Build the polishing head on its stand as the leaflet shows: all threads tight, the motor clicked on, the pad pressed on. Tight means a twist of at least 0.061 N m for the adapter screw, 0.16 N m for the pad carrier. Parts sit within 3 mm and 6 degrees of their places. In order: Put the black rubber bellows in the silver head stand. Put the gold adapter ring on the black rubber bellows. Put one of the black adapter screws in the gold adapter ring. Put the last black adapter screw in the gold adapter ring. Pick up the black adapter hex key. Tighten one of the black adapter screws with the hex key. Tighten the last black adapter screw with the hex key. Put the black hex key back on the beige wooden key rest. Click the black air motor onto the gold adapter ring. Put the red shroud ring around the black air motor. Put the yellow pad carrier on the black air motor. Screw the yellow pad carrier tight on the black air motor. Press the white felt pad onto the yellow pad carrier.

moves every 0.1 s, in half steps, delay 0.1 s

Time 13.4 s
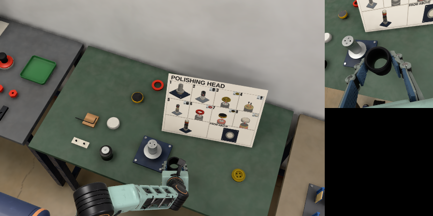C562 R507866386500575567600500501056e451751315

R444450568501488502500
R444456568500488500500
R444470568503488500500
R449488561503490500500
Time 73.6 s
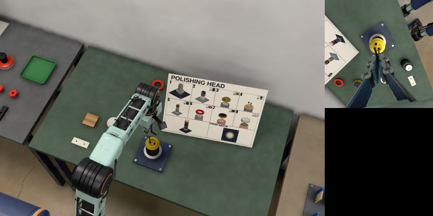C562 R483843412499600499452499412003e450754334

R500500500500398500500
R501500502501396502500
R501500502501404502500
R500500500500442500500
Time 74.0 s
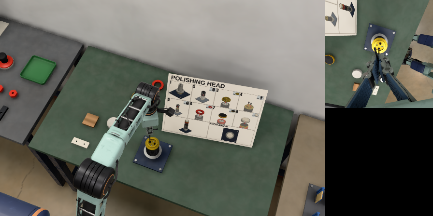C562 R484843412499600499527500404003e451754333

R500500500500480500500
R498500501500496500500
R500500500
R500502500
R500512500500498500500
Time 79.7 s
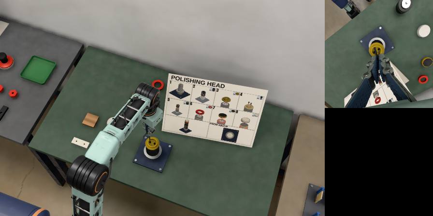C562 R483844412499600499417499556003e446754335

R502500499500398500500
R502500499500398500500
R503500500500398500500
R500500500501398502500
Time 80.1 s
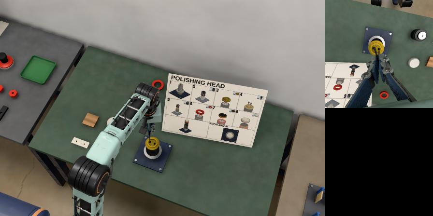C562 R483844411499600499402499481003e447754334

R500500500501398502500
R501500502500398500500
R500500503500398500500
R501500502500398500500
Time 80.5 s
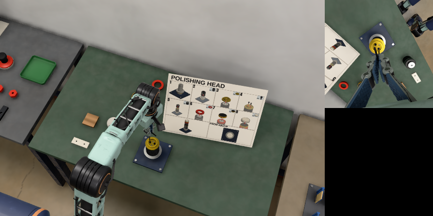C562 R484844412499600499444499417003e449754334

R500498500500396500500
R500498500500398500500
R498500501500406500500
R500500500501442502500
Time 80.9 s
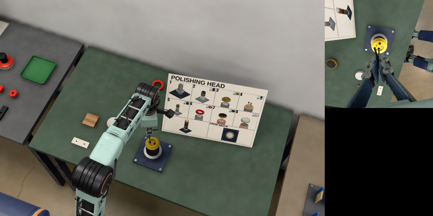C562 R484844412499600499519499402003e450754334

R500500500501480502500
R500500500500498500500
hold
R500502500500500500500
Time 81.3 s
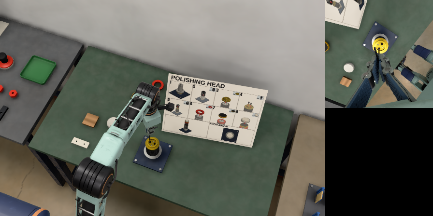C562 R484844412499600499543500410003e450754334

R503512500500496500500
R503524500500494500500e511504501
R503524500
R503518500
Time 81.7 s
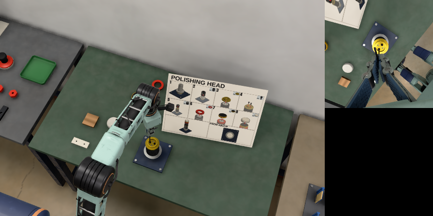C562 R484846412499600499546500411003e451754334

R500512500
R500510500
R500506500
R500506500500508500500
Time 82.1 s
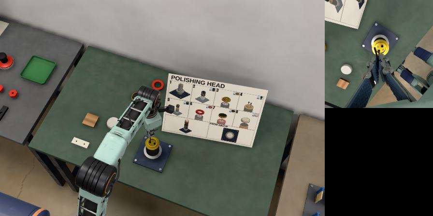C562 R484849412499600499546500411003e452755335

R500504500500546500500
R499504498499586498500
R499504498499604498500
R500504497500608500500
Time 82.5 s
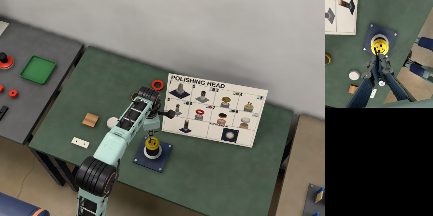C562 R484850412499600499514499401003e452755335

R500504497500610500500
R499504498500610500500
R499504498499610498500
R496504498498608501500
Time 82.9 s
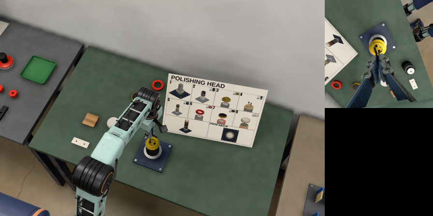C562 R484850411499600500436499423003e450755335

R496504498498610501500
R497504500500608500500
R497504500500610500500
R497504500500610500500
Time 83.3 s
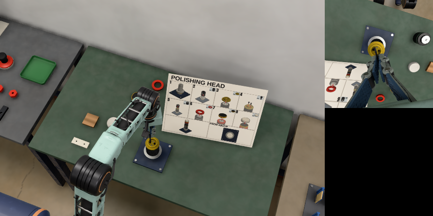C562 R484850411499600500400499494003e448754335

R496504501498608501500
R496504501498608501500
R497504503500610500500
R498504501500608500500
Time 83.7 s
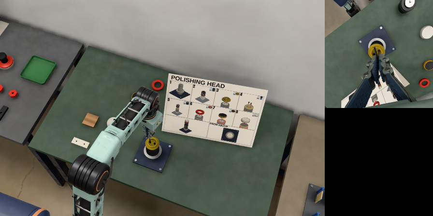C562 R483850411499600499428500569003e447754336

R498504501500610500500
R498504501500610500500
R498504501500608500500
R500504503500608500500
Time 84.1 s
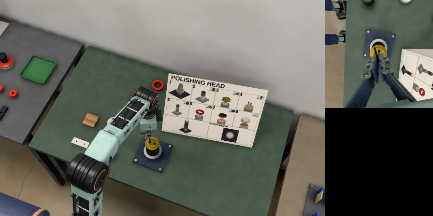C562 R483850412500600499502501600003e445755337

R500504503500610500500
R500504503500612500500
R500504503500608500500
R501504502500608500500
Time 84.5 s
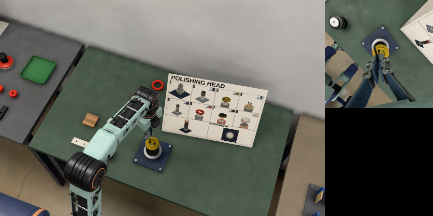C562 R483850412499600499575501566003e444755338

R501504502500608500500
R500502500500598500500
R500490500
R498478501500500500500
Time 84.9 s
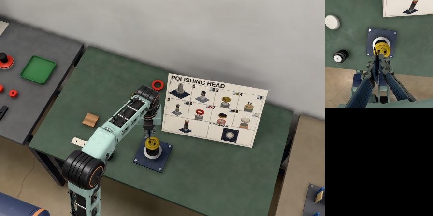C562 R484850412499600499600501493003e443755340

R498470501500472500500
R499474498500458500500
R499486498500434500500
R497496500500412500500
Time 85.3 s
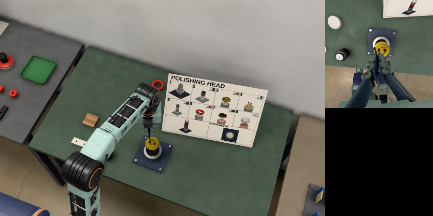C562 R483845412499600499600501507003e442755338

R498500501501402502500
R499500498501398502500
R500498497500396500500
R499498498500398500500
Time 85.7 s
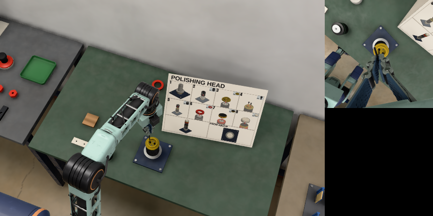C562 R483844412499600500570501571003e444754337

R499500498500398500500
R499500498500398500500
R499500498500398500500
R502500499498400501500
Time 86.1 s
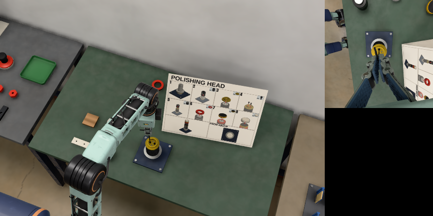C562 R483844412499600500499500600003e445754335

R502500499498398501500
R502500499501398502500
R500500497501400502500
R502500499500398500500
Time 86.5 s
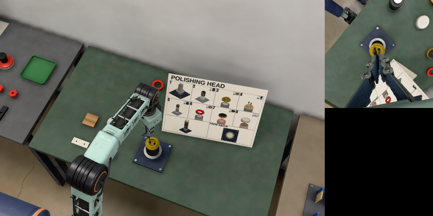C562 R483844411499600499429500571003e446754335

R502500499500398500500
R502500499500396500500
R503500500500398500500
R503500500500400500500
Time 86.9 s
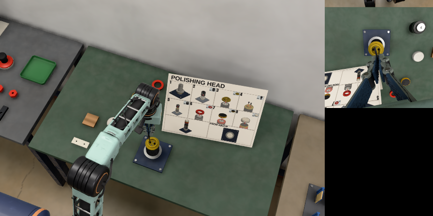C562 R483844411499600499400499500003e447754334

R503500500500400500500
R501500502500398500500
R501500502500398500500
R501500502500398500500
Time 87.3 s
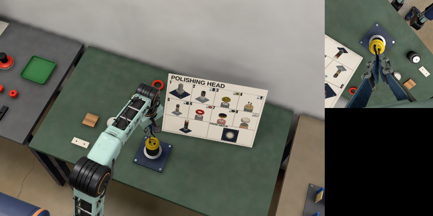C562 R484844411499600499429499430003e448754334

R501498502501400502500
R501498502501396502500
R500500503500398500500
R500500503500406500500
